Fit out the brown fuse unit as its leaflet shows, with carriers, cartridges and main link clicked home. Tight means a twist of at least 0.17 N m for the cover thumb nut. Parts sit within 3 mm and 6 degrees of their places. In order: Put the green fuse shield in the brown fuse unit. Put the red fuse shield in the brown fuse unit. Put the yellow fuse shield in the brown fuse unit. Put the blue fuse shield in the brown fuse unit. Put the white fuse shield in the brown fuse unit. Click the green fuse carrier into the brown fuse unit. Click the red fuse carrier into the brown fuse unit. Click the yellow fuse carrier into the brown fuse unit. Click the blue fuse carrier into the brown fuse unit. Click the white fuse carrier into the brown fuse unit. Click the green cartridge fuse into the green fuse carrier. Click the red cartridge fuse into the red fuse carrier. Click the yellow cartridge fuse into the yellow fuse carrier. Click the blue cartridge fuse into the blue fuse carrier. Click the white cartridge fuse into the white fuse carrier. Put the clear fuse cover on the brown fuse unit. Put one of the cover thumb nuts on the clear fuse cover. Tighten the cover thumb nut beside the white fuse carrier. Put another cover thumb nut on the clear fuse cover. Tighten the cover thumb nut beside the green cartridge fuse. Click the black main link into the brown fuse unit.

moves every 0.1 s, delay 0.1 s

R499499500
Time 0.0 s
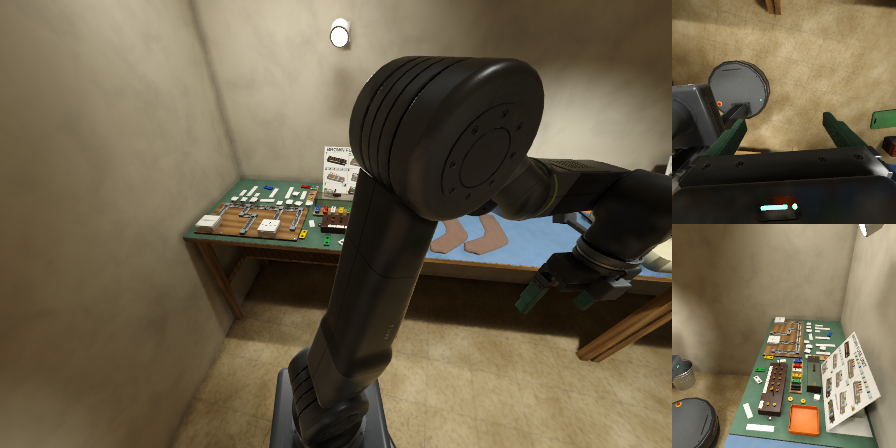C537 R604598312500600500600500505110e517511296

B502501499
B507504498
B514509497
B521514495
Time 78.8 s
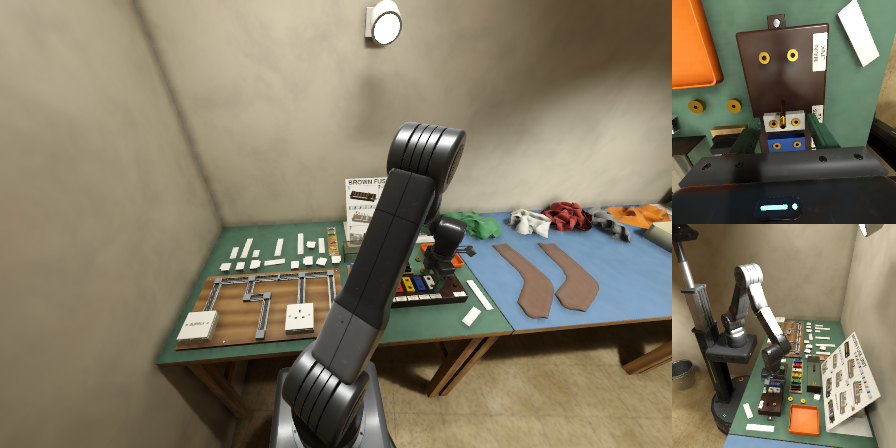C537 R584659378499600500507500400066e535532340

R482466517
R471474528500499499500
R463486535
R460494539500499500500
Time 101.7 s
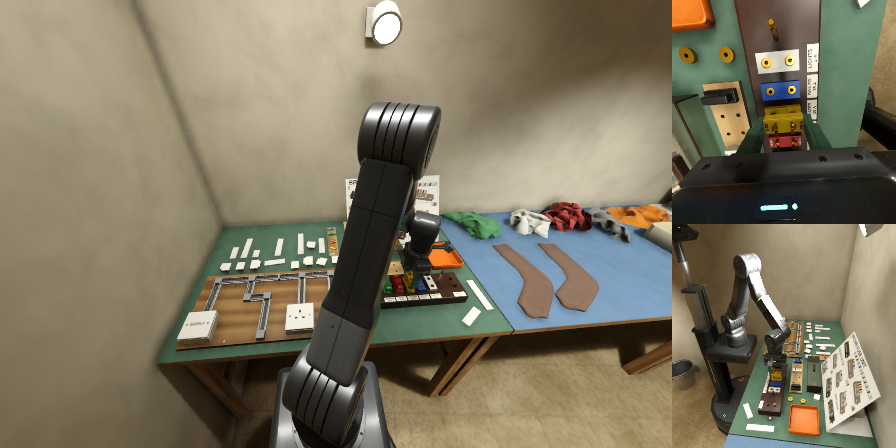C537 R565656376500600500507500400053e523525336

R498507499
R499509499
R500511499
R499512499
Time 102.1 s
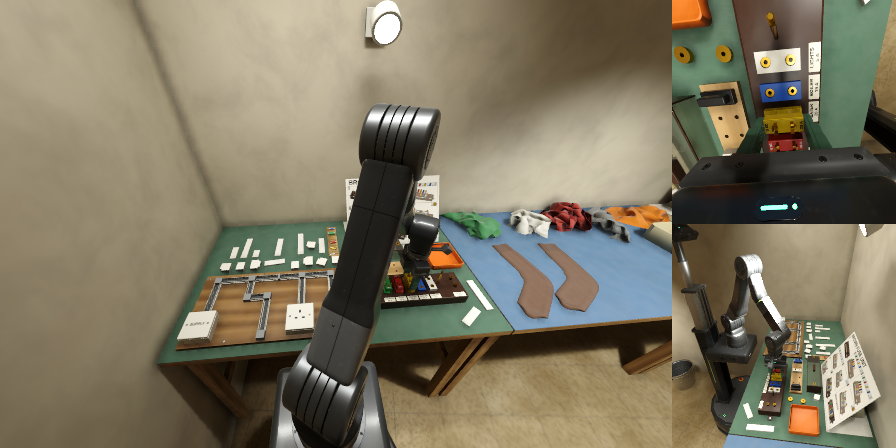C537 R565659376500600500507500400053e524526338

R499513499
R499514499
R499513499
hold
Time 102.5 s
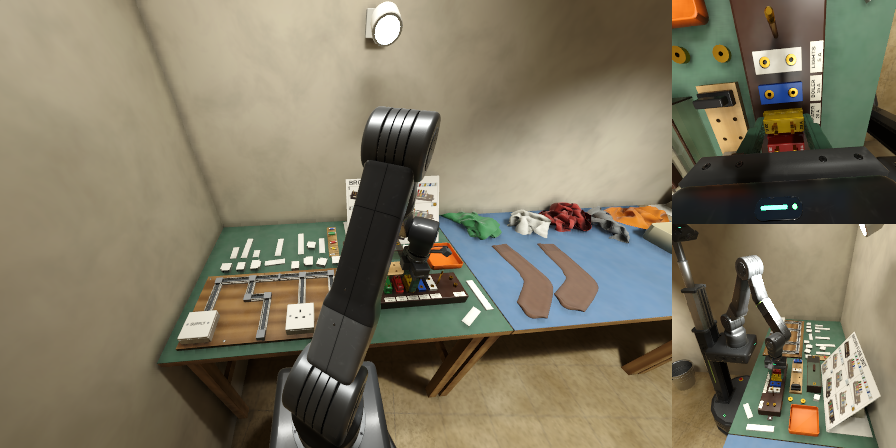C537 R565660376500600500507500400053e525527340

R499508499
R499503499
R499500499
R499498499
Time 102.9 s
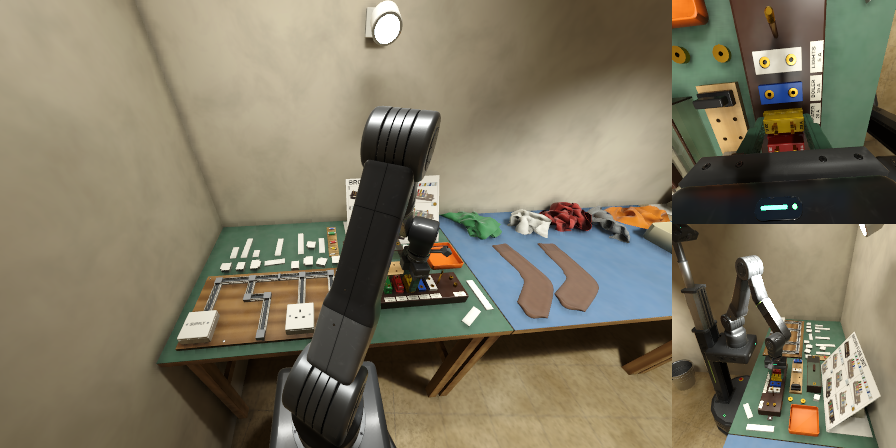C537 R565660376500600500507500400053e524527339

R499497499
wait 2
R499498499500500500510
R499499499
hold
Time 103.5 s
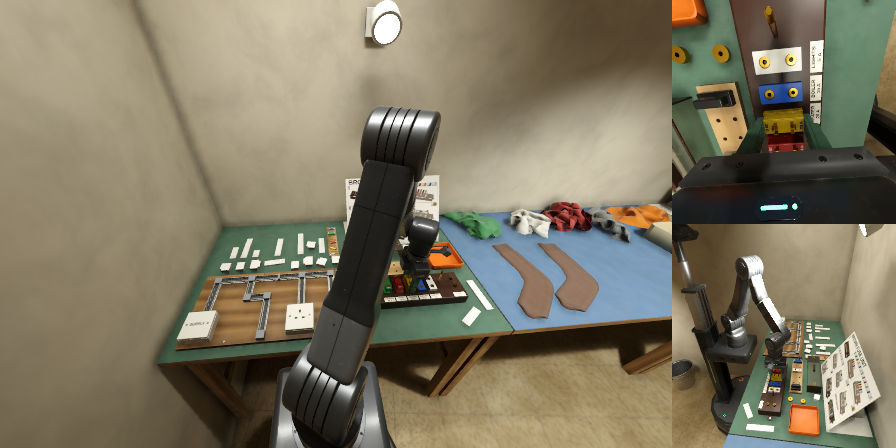C537 R565660376500600500507500400063e524527339

hold
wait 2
R499490499
R499479499500500500503
R495466501
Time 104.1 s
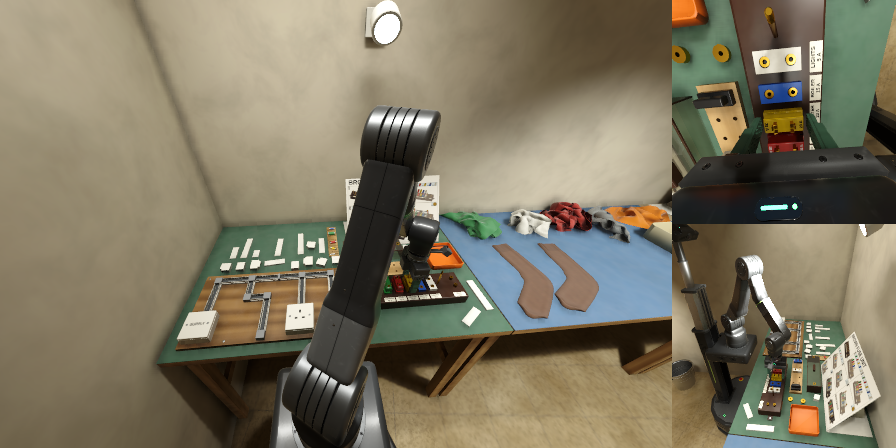C537 R565657376500600500507500400063e523525336

R488460505
R474467512
R461482518
R452494522
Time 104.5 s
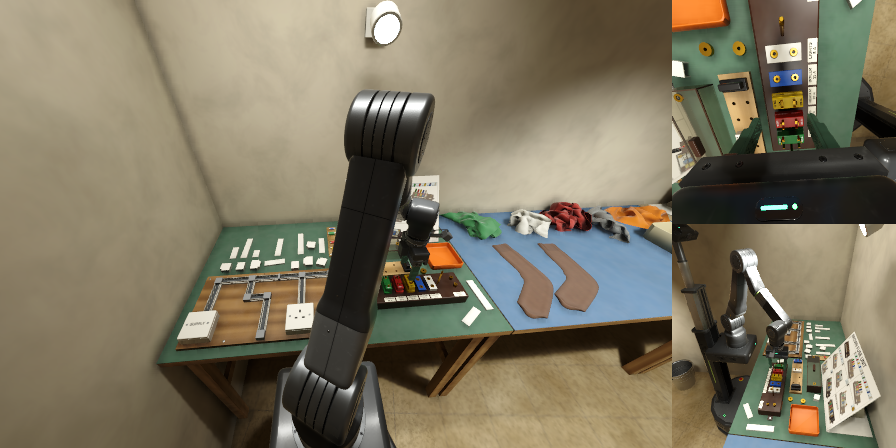C537 R557644380500600500507500400066e514519330

R449499523
R449501523
R450502524
R451505524
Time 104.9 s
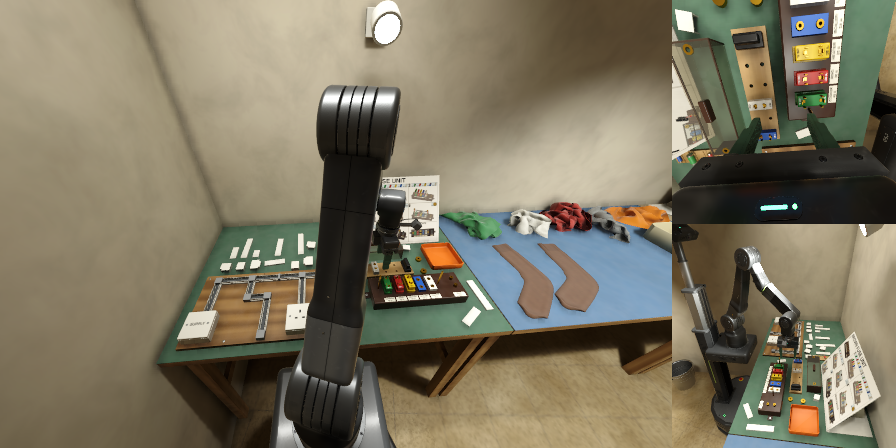C537 R536643390501600500507500400066e505519333

R454510521
R467521515
R481529509
R492528503
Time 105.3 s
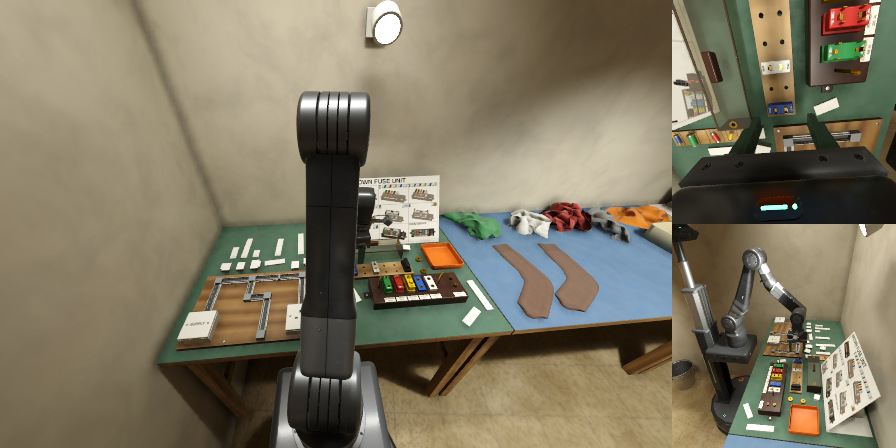C537 R520650398501600500507500400066e499523341

R498519500
R500510499
R500505499
hold
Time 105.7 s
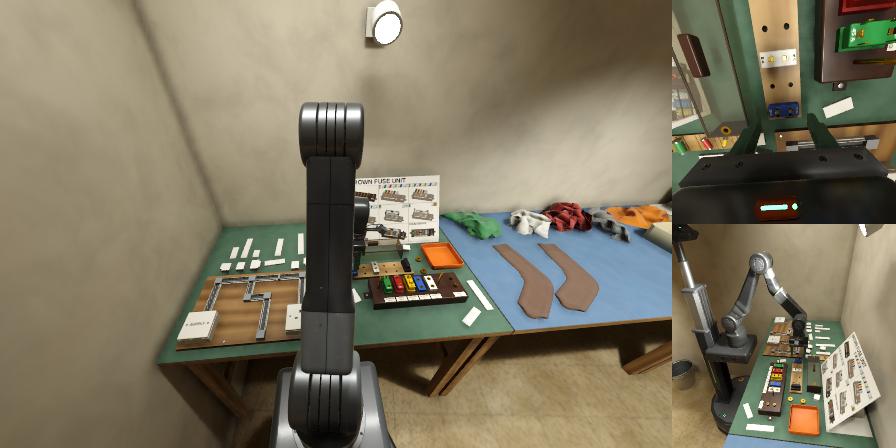C537 R519657399500600500507500400066e499526345

hold
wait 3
R501499499
hold
hold
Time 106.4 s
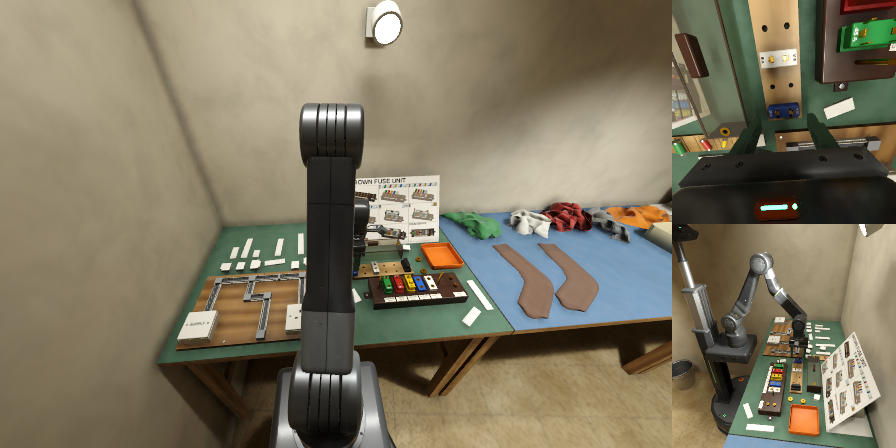C537 R519658399500600500507500400066e499526345

hold
R500506499500499500500
R500513499
R500520499
R500523499
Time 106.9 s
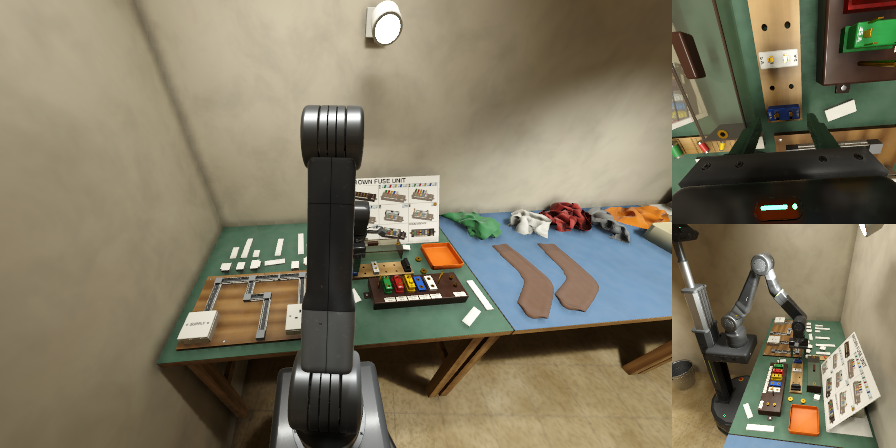C537 R519661399500600500508500400066e499529349

R500520498
R500513498
R500506499
R500502500
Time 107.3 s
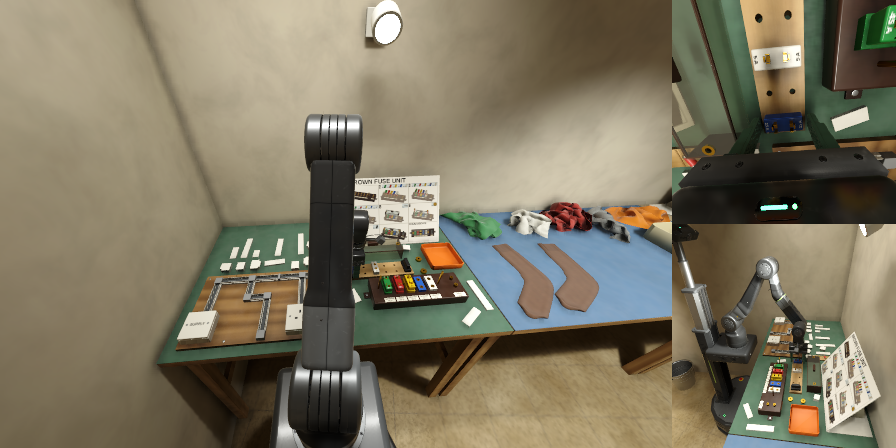C537 R519669399500600500508500400066e500532354

hold
R500500499500500500478
hold
hold
hold
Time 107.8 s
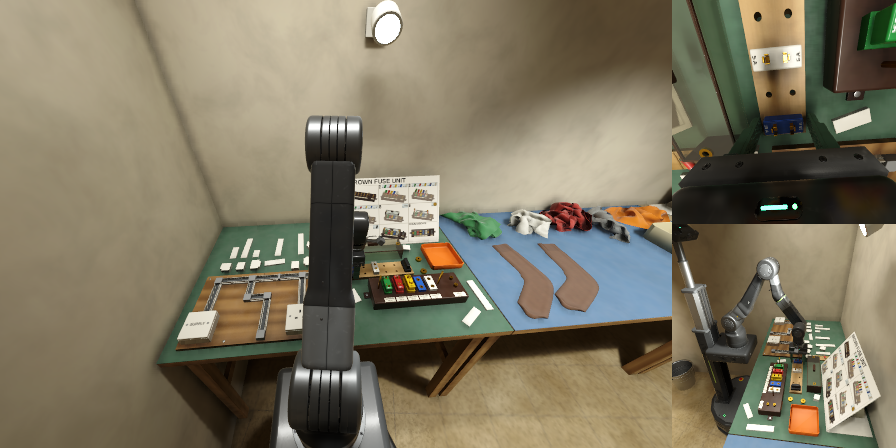C537 R519670399500600500508500400059e500532354

hold
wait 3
R500490499
R500480499
R502465498
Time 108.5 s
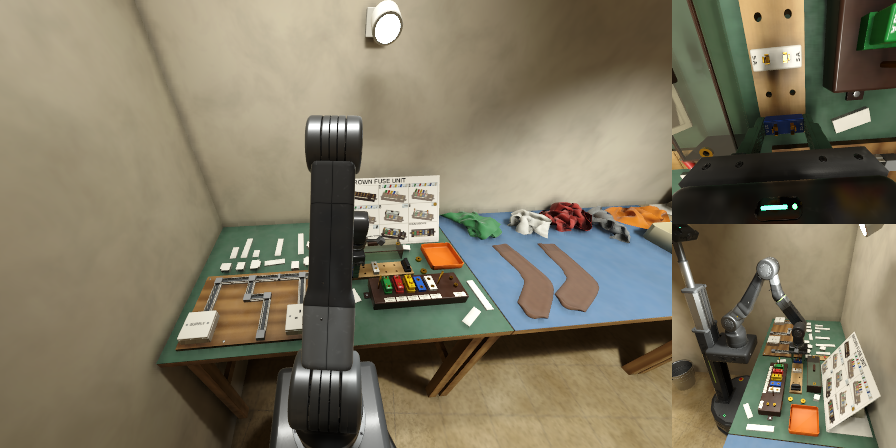C537 R519667399500600500508500400053e500530351

R506455497
R514450494
R522453490
R533462487
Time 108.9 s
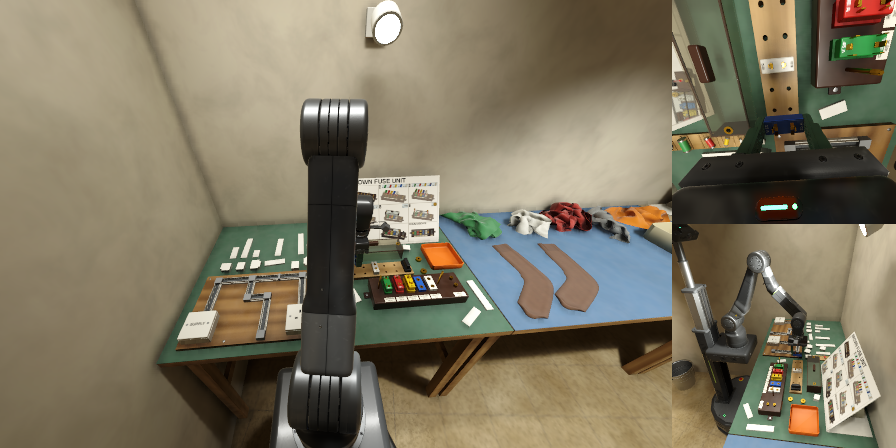C537 R524648397500600500508500400053e501521337

R541473484
R547486481
R549494480
R550501480
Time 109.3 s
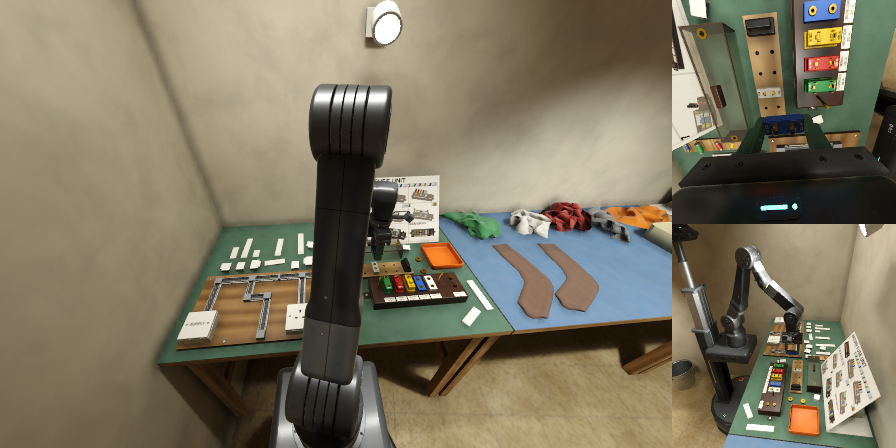C537 R541639390499600500508500400053e509518330

R550505480
R550507480500501499500
R548508480
R543516482
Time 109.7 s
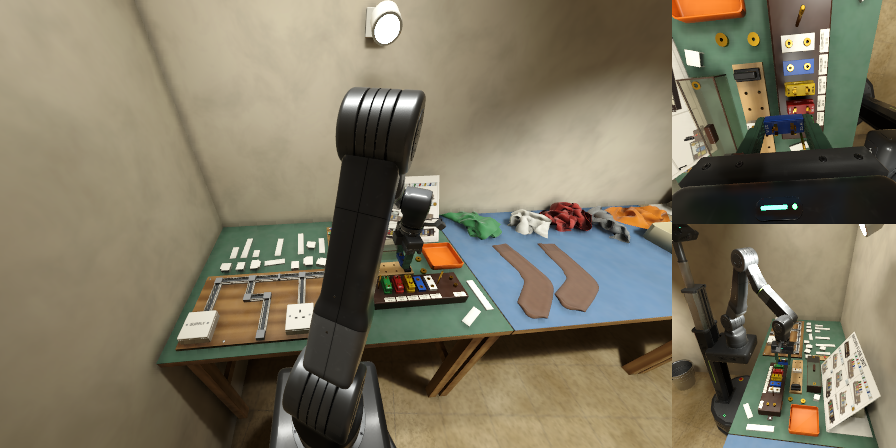C537 R563641382500600500507500400053e519520330

R535525486
R521530492
R507528496
R500518498
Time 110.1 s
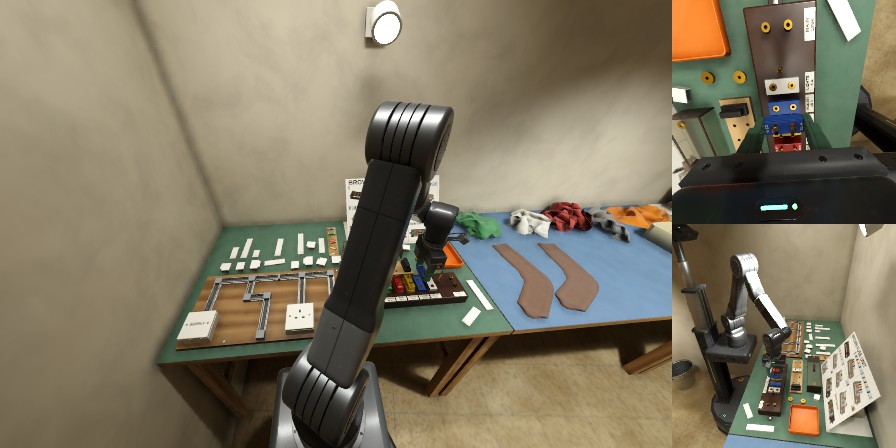C537 R575652377500600500507500400053e528526336

R499508499
hold
hold
hold
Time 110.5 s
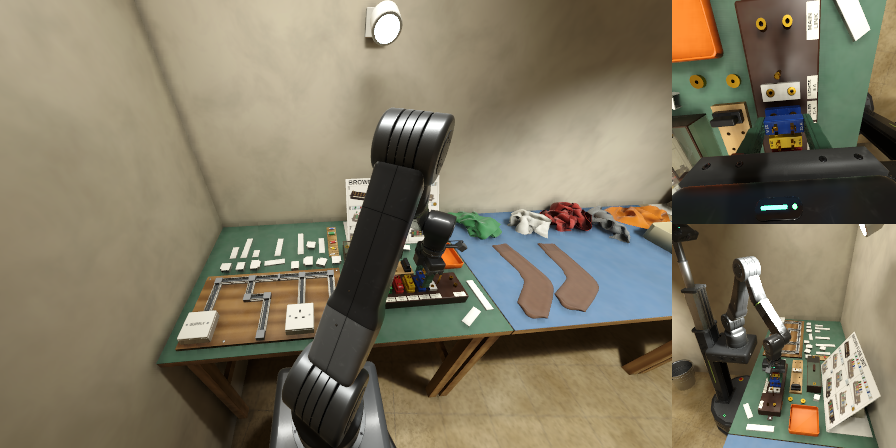C537 R575656376500600500507500400053e529527337

hold
hold
R498499500
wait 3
R499501499
R500504499
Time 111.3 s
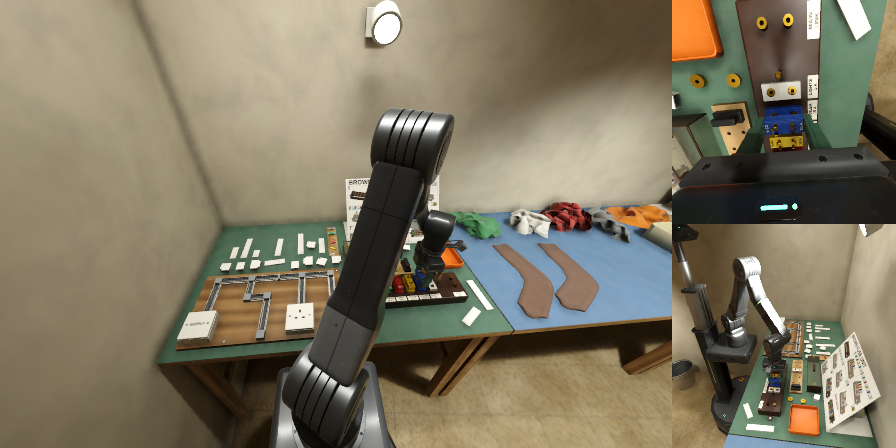C537 R575656377500600500507500400053e529527337

R500508499
R499509499
R499510499
R499512499
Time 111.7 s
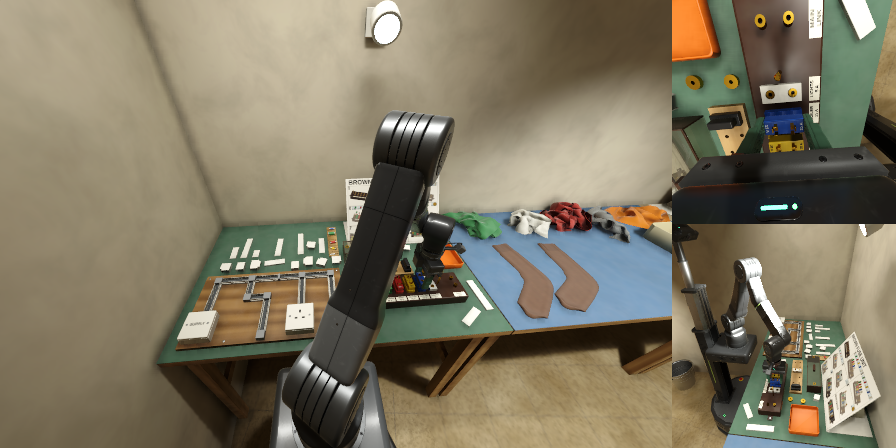C537 R575659377500600500507500400053e530529339

R499513499
R499516499
hold
hold
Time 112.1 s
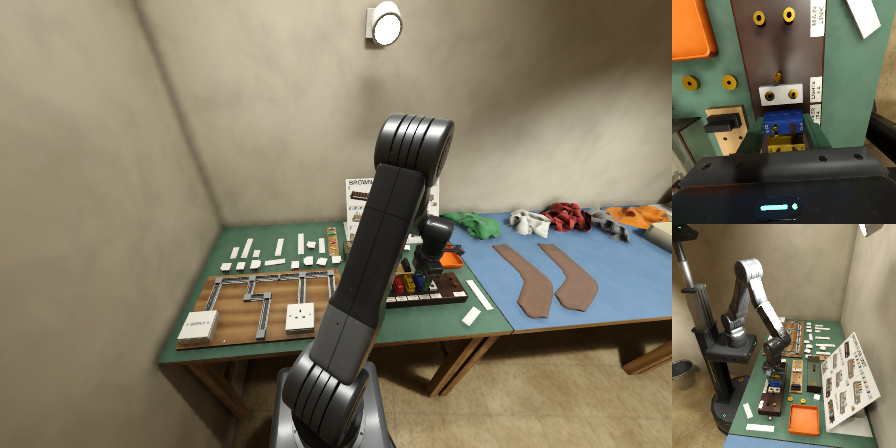C537 R576660377500600500507500400053e531530340

R499507499
R499502499
R499499499
R499497499
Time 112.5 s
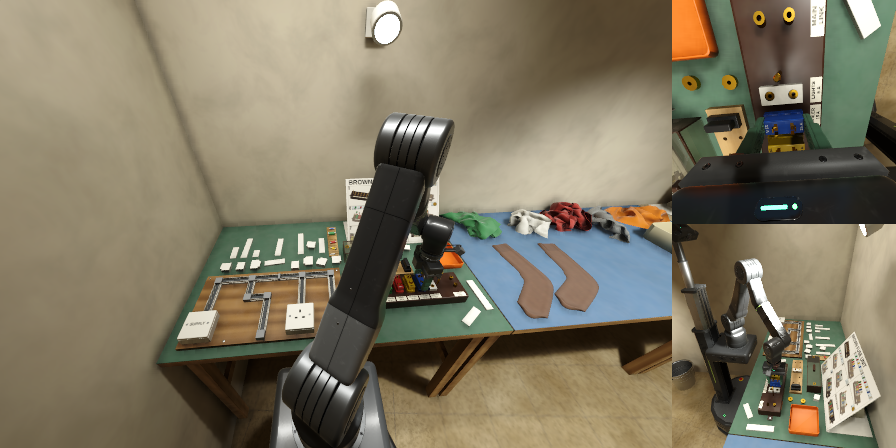C537 R575660377500600500507500400053e530529339

hold
hold
hold
R499497499500500500510
R499498499
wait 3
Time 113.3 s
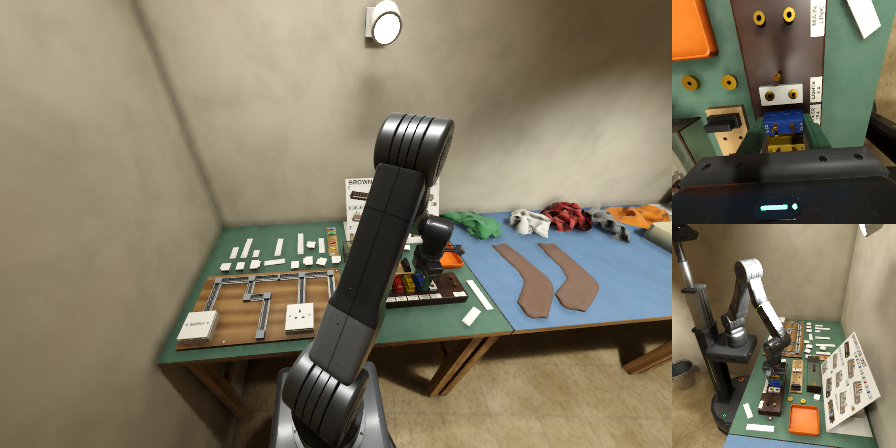C537 R575660377500600500507500400063e530529339

hold
hold
hold
R499490499
R498479500500500500503
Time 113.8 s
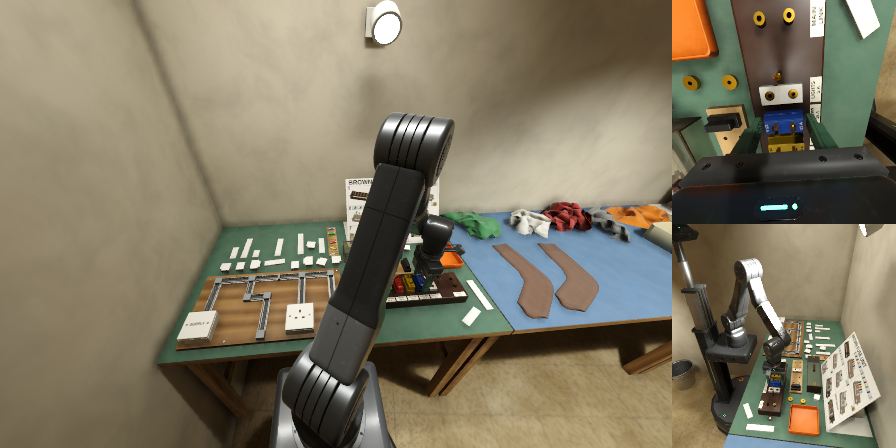C537 R575659376500600500507500400063e530528338

R494466502
R489460506
R475470515
R462487524
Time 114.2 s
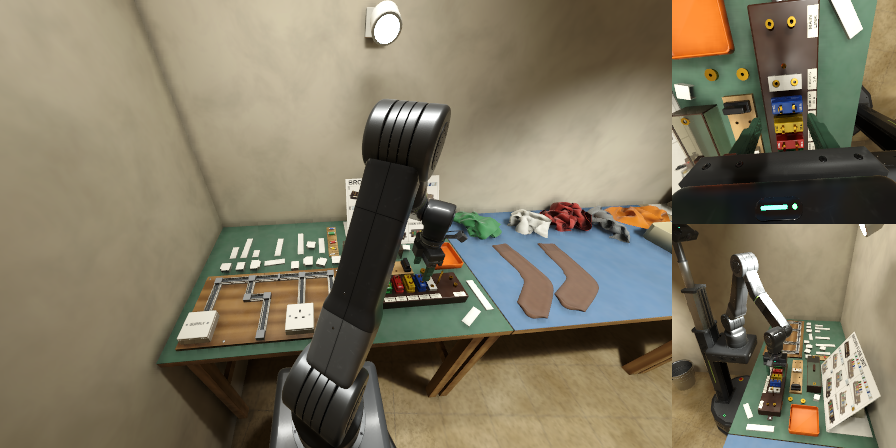C537 R570645380500600500507500400066e522522333

R455500529
R453505530
R452506530
R454508529
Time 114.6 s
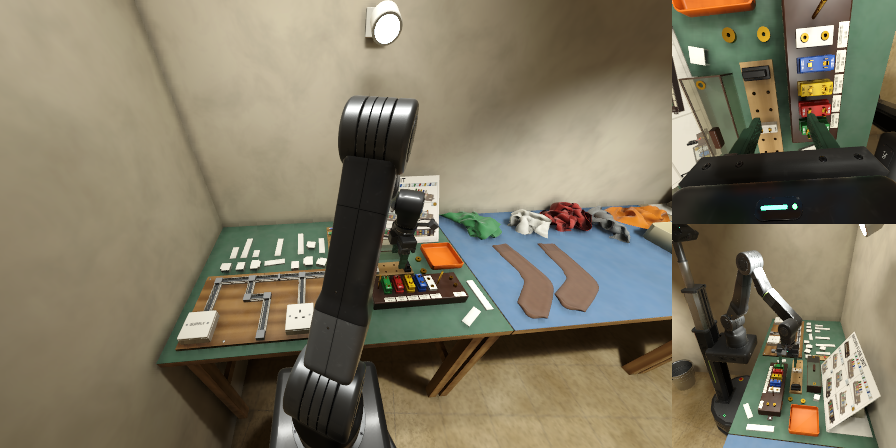C537 R551646393500600500507500400066e513523338

R464516523
R476523515
R488523507
R496518501
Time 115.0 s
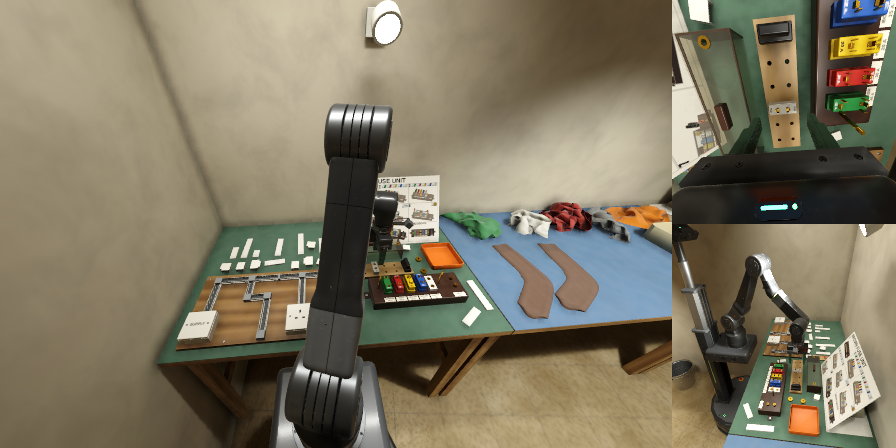C537 R540654401500600500507500400066e509527346

R499511499
R500504499
R500501499
hold
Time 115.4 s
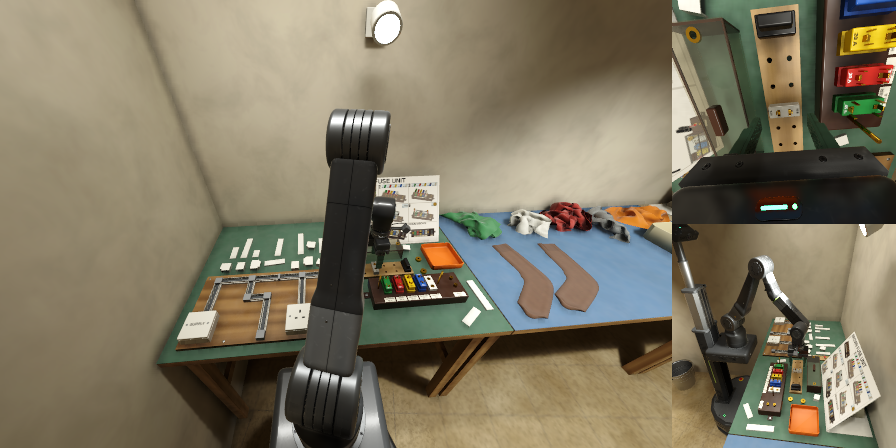C537 R540657401500600500507500400066e510529348

hold
hold
R499506499
R499513499500501500500
R499520499
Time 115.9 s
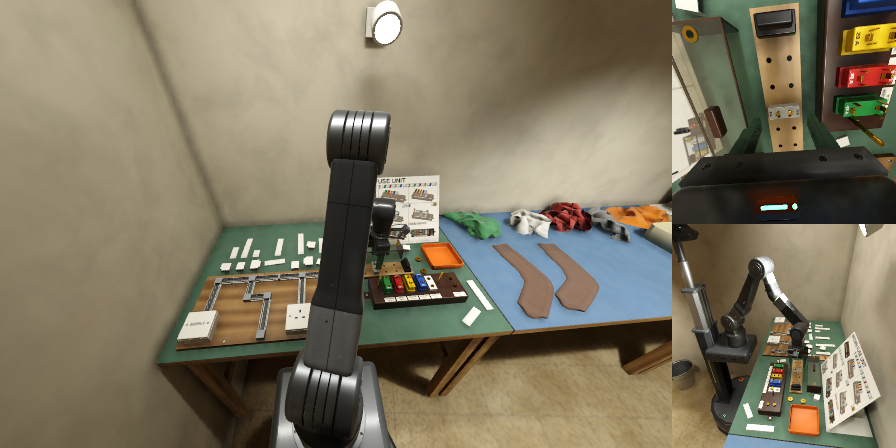C537 R540660401500600500507500400066e510530350

R499523498
R499520498
R499513499
R499506499
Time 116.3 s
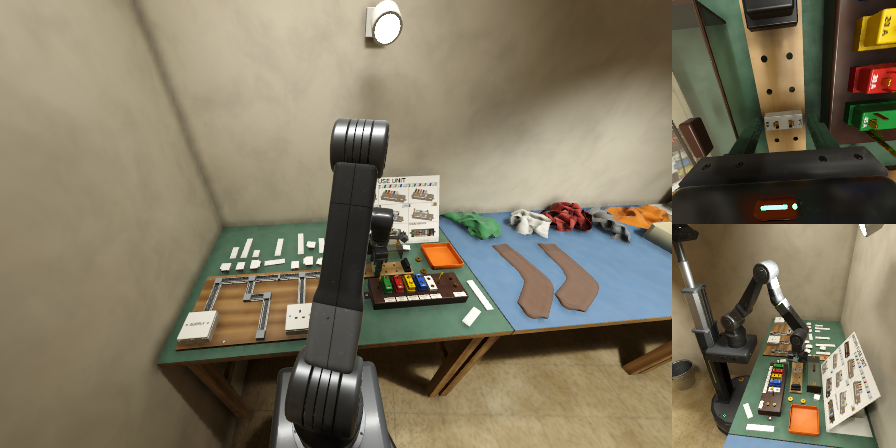C537 R539669401500600500506500400066e511534355

R500502499
R500500499
hold
R499499500500500500478
hold
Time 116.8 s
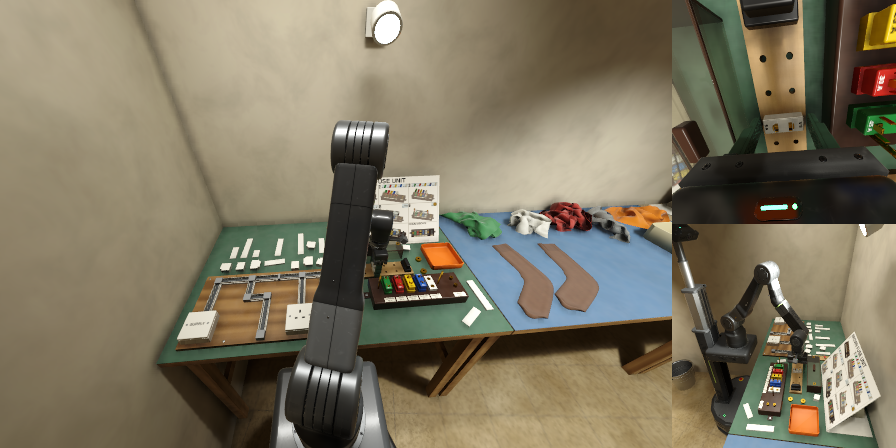C537 R539669401500600500506500400066e512535355

hold
hold
hold
hold
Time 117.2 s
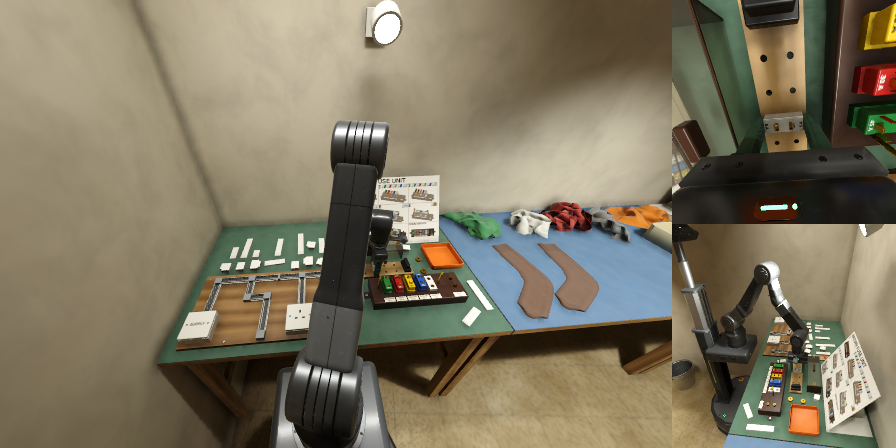C537 R539669401500600500506500400053e512535355

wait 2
R500491499
R500480498
R502465498
R506454496
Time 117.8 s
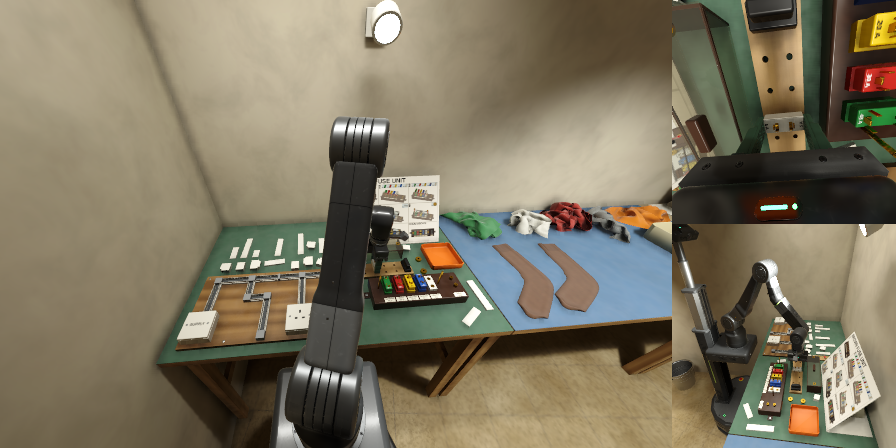C537 R540662400500600500506500400053e511531350

R514450492
R522454488
R532466483
R541478479
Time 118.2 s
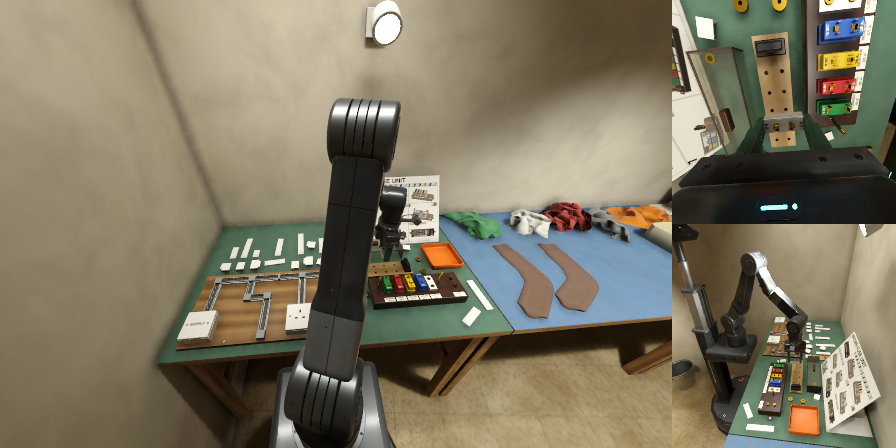C537 R549643396500600500507500400053e512523337

R546491476
R547500475
R547507475
R546510476500499499500
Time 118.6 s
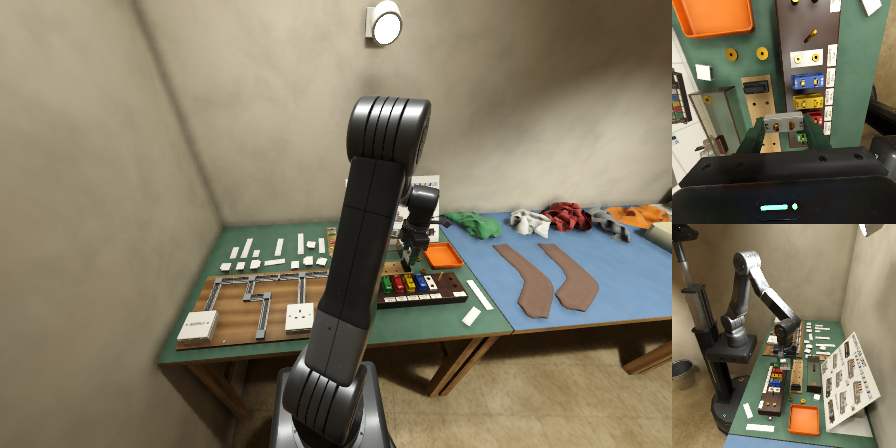C537 R569642385499600500506500400053e521523334

R543514477
R537518480
R523523487
R509524494
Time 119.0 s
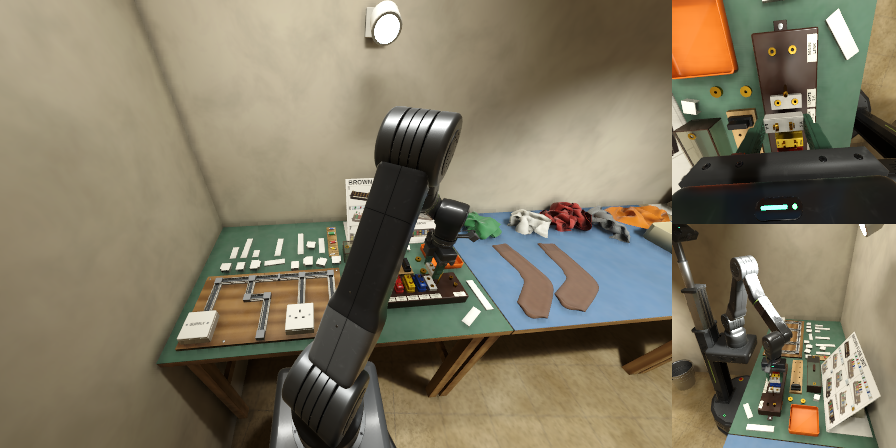C537 R584650377500600500507500400053e532527335

R501517498
R499508500
hold
R499500499
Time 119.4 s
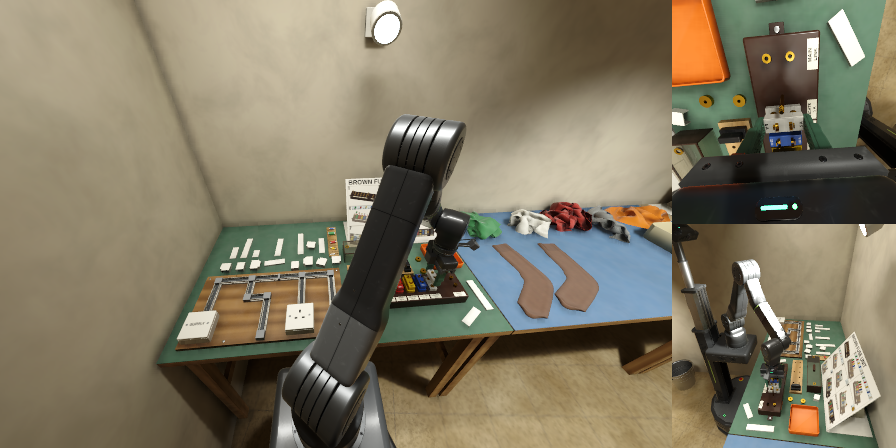C537 R584655377500600500507500400053e534530338

hold
hold
R498501499
R498504499
R498508499
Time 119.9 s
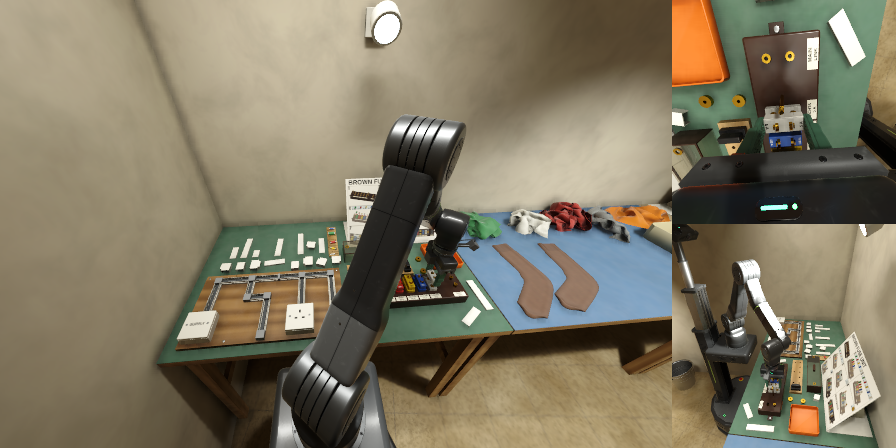C537 R584656377500600500507500400053e534530338

R499510499
R499510500
R499511499
R499513499
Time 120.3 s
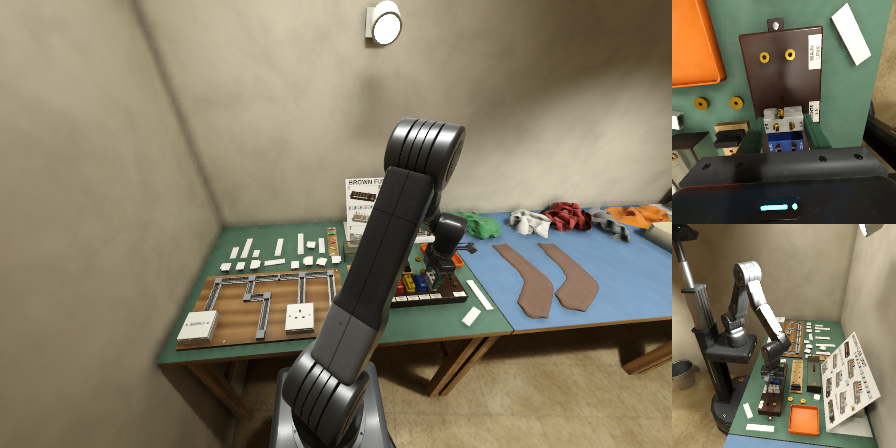C537 R585659377500600500507500400053e535532340

R499515499
R499513499
R499512499
R499507499
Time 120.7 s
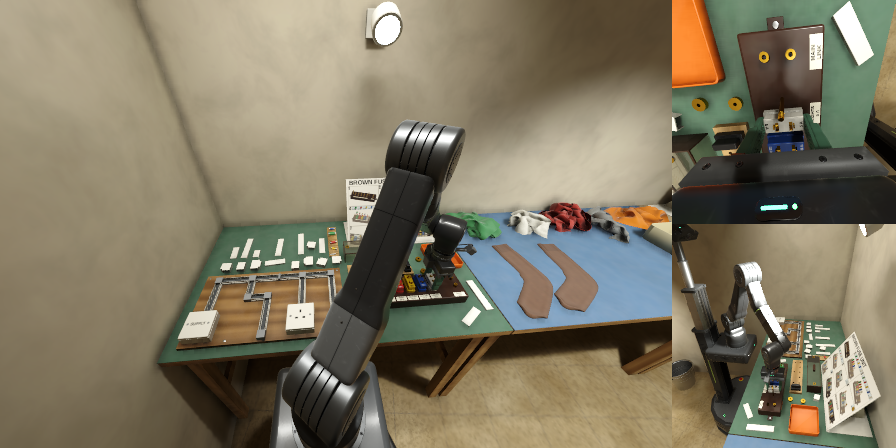C537 R585660378500600500507500400053e536532341

R499502499
R499499499
R499497499
hold
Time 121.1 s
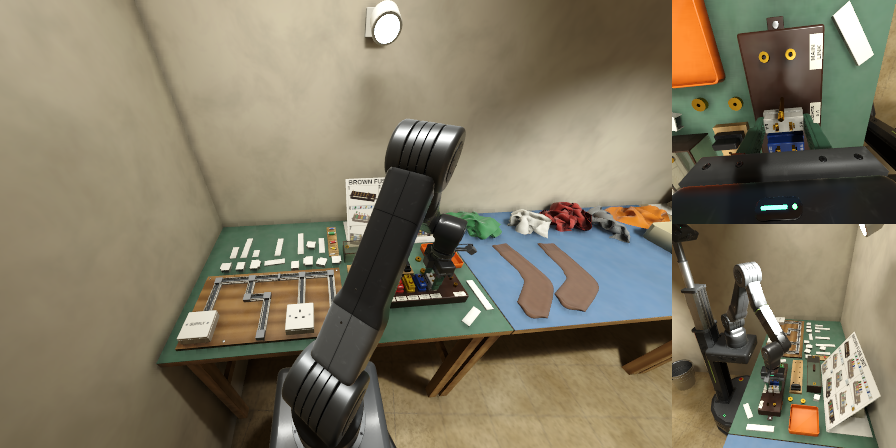C537 R584660377500600500507500400053e535532340

hold
hold
R499498499500500500510
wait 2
R499499499
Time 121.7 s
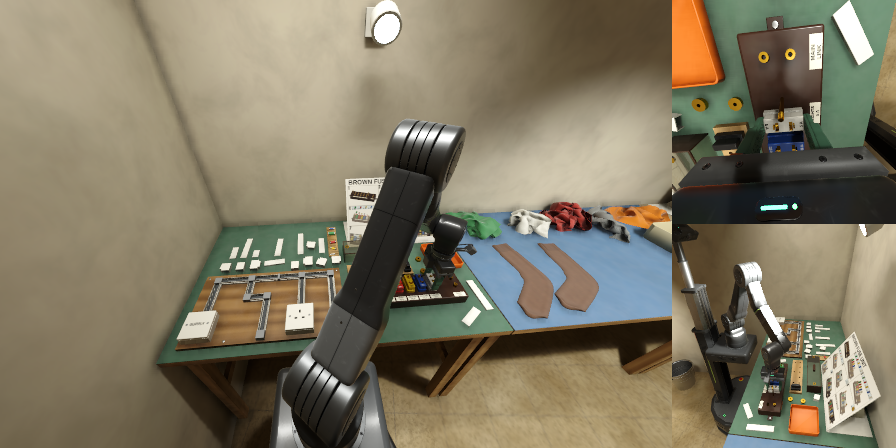C537 R584660377500600500506500400063e535532340

hold
hold
hold
hold
R499490499
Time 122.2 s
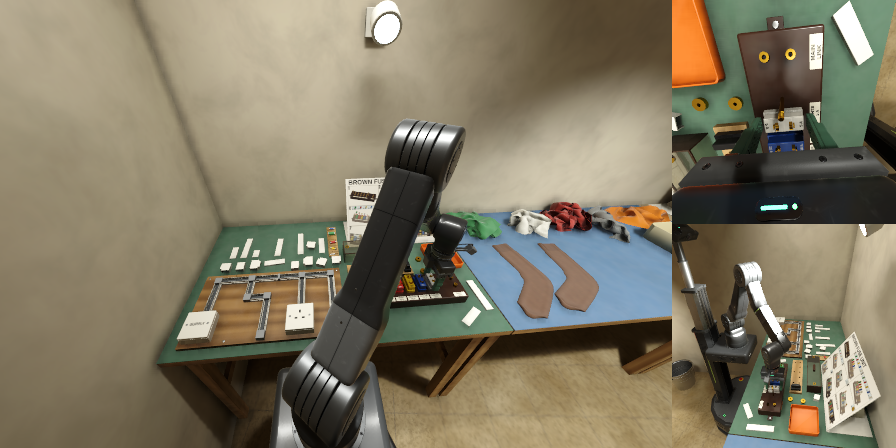C537 R584660377500600500507500400063e535532340

R499479499
R497464499
R493454499500499500484
R479457499500495500500
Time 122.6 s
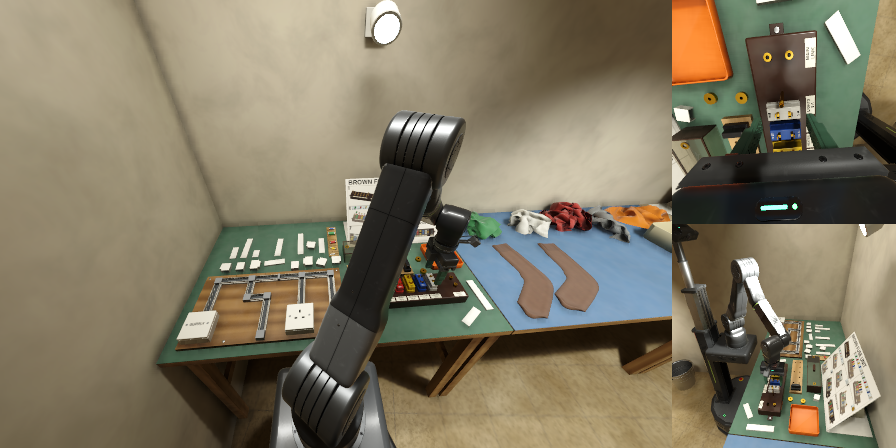C537 R583646377500600500507500400063e530526333

R463468498500490500500
R452484498500485500500
R447495498500482500500
R445501500500481500500
